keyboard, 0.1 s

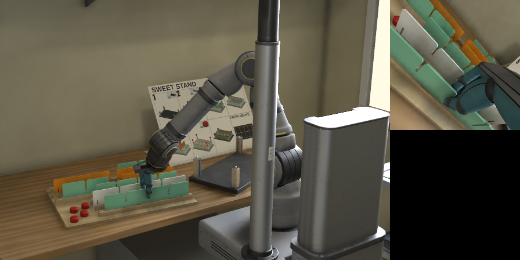R -141 695 1562, 0 100 -1, -42 0 91, 0, tips 13 32 104, 17 43 105, 3 44 105. Base. Camera 1597, 0 30 95, 100 0 0

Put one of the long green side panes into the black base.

> r2
